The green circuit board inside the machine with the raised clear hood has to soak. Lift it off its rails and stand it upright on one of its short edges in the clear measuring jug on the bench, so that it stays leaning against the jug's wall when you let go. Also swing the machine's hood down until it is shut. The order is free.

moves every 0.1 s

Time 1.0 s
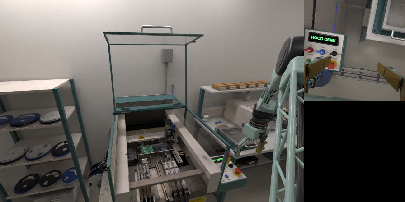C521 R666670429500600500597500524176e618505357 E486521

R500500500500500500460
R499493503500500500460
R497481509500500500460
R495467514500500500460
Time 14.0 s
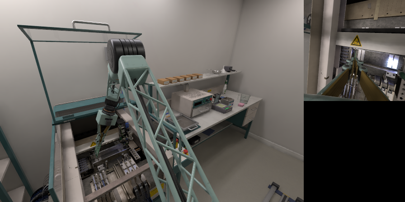C522 R404657442468592479576538552000e476505379 E465522

R512451487504499491500
R515449487504499491500
R520450489504499492500
R526451491503500492500
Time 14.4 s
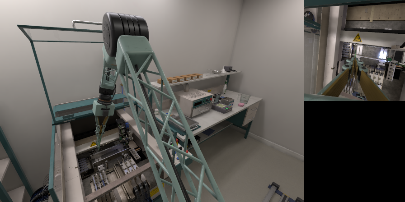C522 R411636437478597486580526554000e480489364 E465522

R533454494503500493500
R536457497502500494500
R539459497502499494500
R540460498502499494500
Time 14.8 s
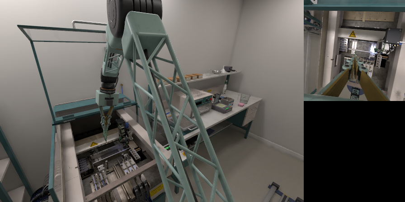C522 R425617435485598492581517555000e489477352 E465522

R540460498502500494500
R540460498502500494500
R542462498501500494500
R544464497501500494500
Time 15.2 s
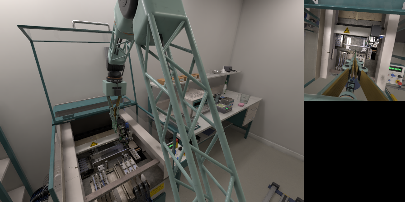C522 R442601434491599496582510556000e499468342 E465522

R546468498501500495500
R548470497501500495500
R550474497501500495500
R551477497501500496500
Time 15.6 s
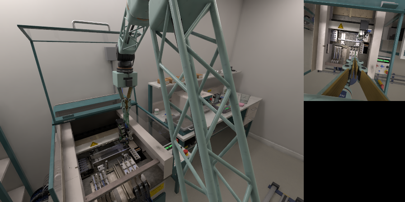C522 R462588433495600498583505556000e509462333 E465522

R553481497501500496500
R555484497
R555488496500500497500
R556492496500500497500
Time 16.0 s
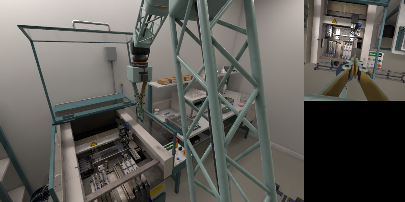C522 R485581432497600500583502556000e519457325 E465522

R556496496
R556497496
R557499496
R556500496
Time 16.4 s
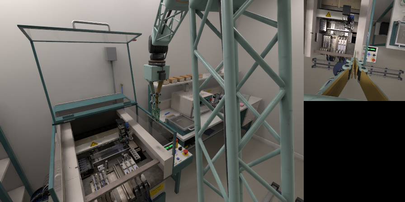C522 R508579430498600500583502556000e528455320 E465522

R551501497
R545500497
R536500498500500497500
R527501498
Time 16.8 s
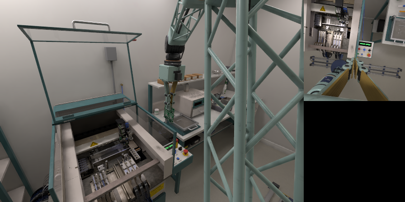C522 R527579429498600500583501556000e534454318 E465522

R515501499
hold
hold
hold
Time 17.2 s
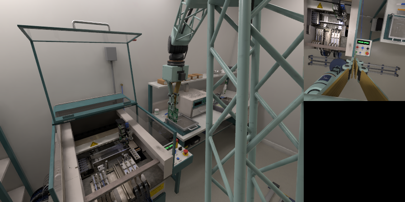C522 R531580428500600500583500556000e535454317 E465522

hold
hold
R501500500 B500497500
B500493500
B500487500
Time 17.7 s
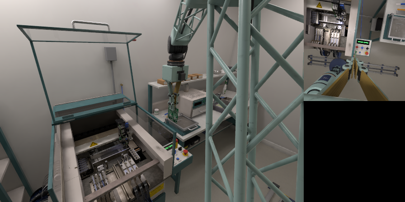C522 R531580428500600500583499556000e535454317 E465522

B500481500
B499476500
B499471500
B500466500
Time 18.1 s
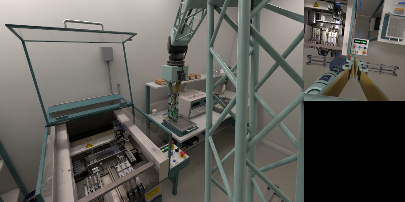C521 R531580428500600500583500556000e535454318 E465522

B499461500
B499457500
B499453500
B499448500
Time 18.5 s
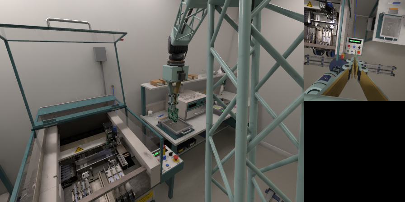C522 R531580428500600500583500556000e535454317 E465522

B499444500
B499441499
B499438499
B499436500
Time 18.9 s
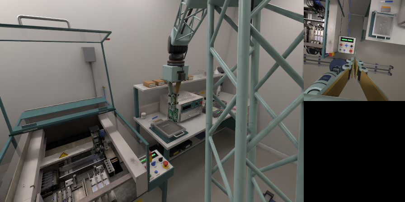C522 R531580428500600500583500556000e535454318 E465522

B499433500
B499431500
B498430500
R500500500 B498429500
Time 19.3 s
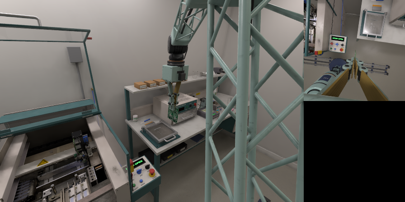C522 R531580428500600500583500556000e535454317 E465522

B499428500
B499428500
B499428500
B499428499
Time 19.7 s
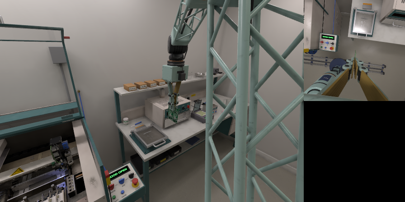C522 R531580428500600500583500556000e535454318 E465522

B499429499
B499431500
B499433500
B499434500
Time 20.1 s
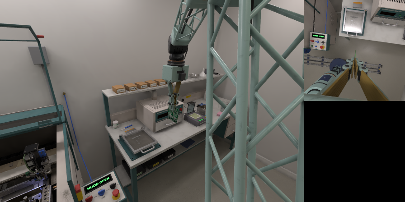C522 R531580428500600500583500556000e535454318 E465522

B499437500
B499440500
B499444500
B499447500
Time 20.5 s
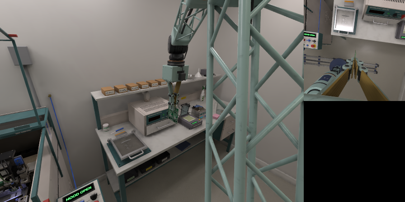C522 R531580428500600500583500556000e535454318 E465522

B499451500
B499455499
B499460499
B500464500
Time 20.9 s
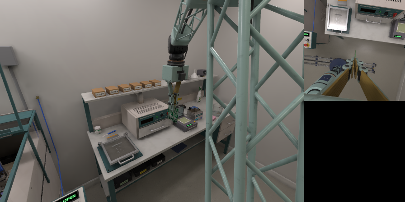C522 R531580428500600500583500556000e535454318 E465522

B500469500
B499474500
B499480500
B500485500
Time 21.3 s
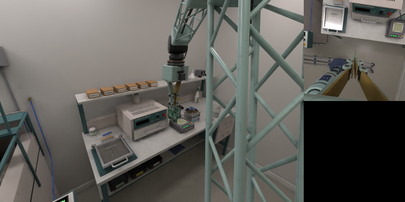C522 R531580428500600500583500556000e535454318 E465522

B500491500
B500496500
B500497500
B500493500
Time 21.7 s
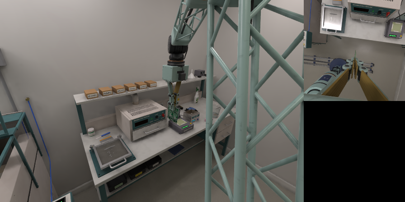C522 R531580428500600500583500556000e535454318 E465522

B500487500
B500482500
B499476500
B499471500
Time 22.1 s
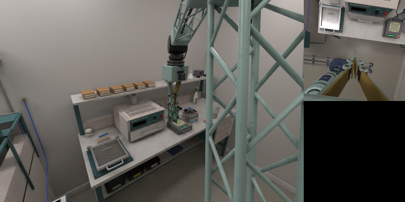C522 R531580428500600500583500556000e535454318 E465522

B500466500
B500461500
B499456500
B499452500
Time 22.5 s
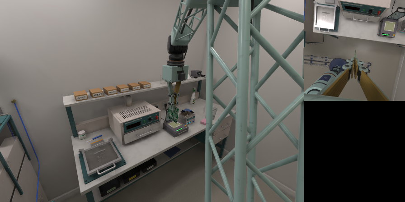C522 R531580428500600500583499556000e535454318 E465522

B499449500
B499445500
B500441500
B500438500
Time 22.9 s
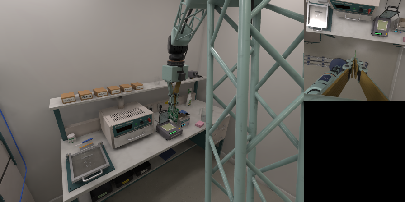C522 R531580428500600500583500556000e535454317 E465522

B499435500
B498433500
B499431500
B499430500
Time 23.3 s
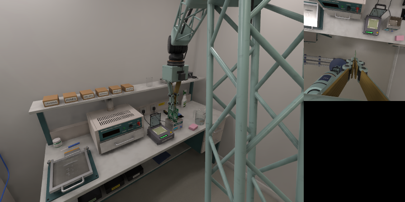C521 R531580428500600500583500556000e535454318 E465522

B499429500
B499428500
B499428500
B499428500
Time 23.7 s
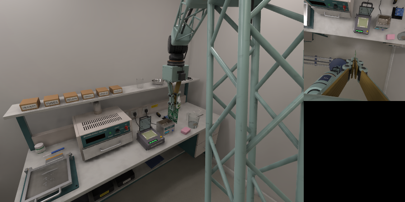C522 R531580428500600500583500556000e535454318 E465522

B499428500
B499429500
B499431500
B499433500
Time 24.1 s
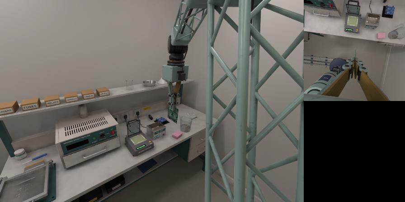C522 R531580428500600500583500556000e535454317 E465522

B499435500
B499438500
B499441500
B499444500
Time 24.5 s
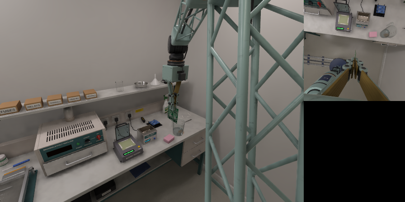C522 R531580428500600500583500556000e535454318 E465522

B499448500
B499452500
B500456500
B500460500
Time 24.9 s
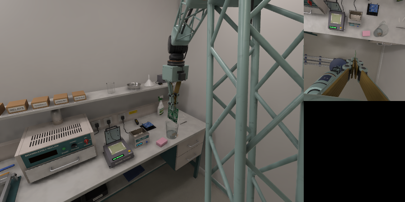C522 R531580428500600500583500556000e535454318 E465522

B499465500
B499471500
B500483500
hold
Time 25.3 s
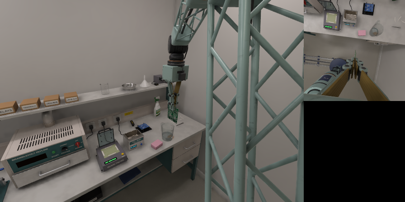C522 R531580428499600500583501556000e534454317 E465522

hold
hold
hold
hold
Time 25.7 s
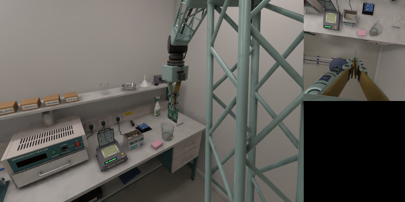C522 R531580428500600500583500556000e535454317 E465522

R501504512
R502508525
R503513537
R504514541
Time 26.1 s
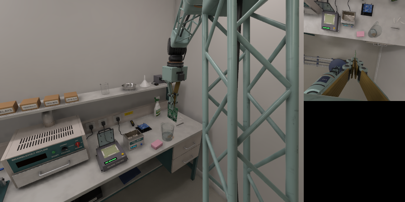C522 R532583437500600499583501556000e535457327 E465522

R504515546
R504516549
R504517550
R504516550
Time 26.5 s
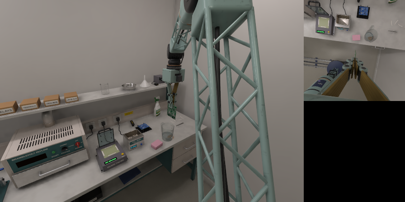C522 R534589457500600498583501556000e535466347 E465522

R504516550
R504516550
R504517550
R504517550
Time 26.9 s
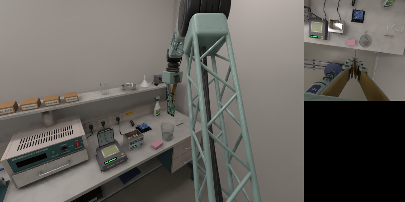C522 R536596478500600498583501556000e536478366 E465522

R504517550
R504518550
R504523547
R504529544
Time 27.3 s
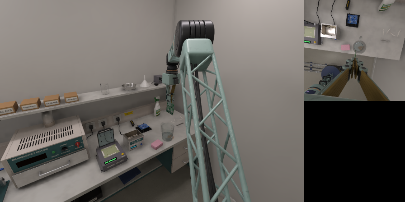C522 R537604498500600498583501556000e537494385 E465522

R504536536
R503540528
R501540518
R500535509
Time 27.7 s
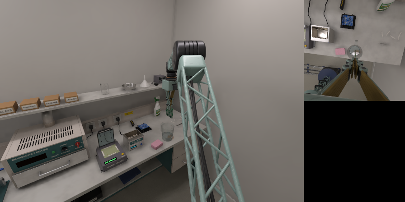C522 R538620510500600498583501556000e537508397 E465522

R500528503
R500522501
R500512500
hold
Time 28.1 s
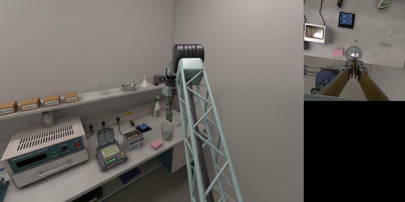C522 R538630511500600500583500556000e537510399 E465522

hold
hold
R496513500499500498500
R492526500499500497500
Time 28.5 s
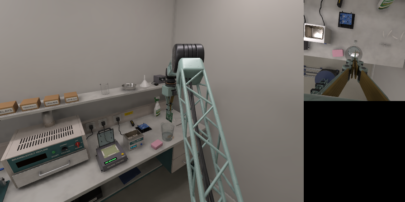C521 R538631511501600500583500556000e537511399 E465522

R491537501499500496500
R493539499500499496500
R495539499501499497500
R497537499501500498500
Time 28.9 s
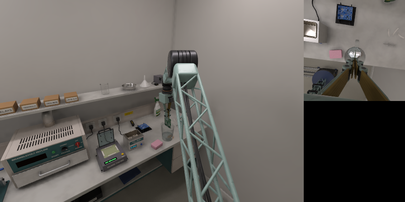C522 R535647511506600499582496557000e533517403 E465522

R498536498502501499500
R498536499502500499500
R498535498502500498500
R498535499
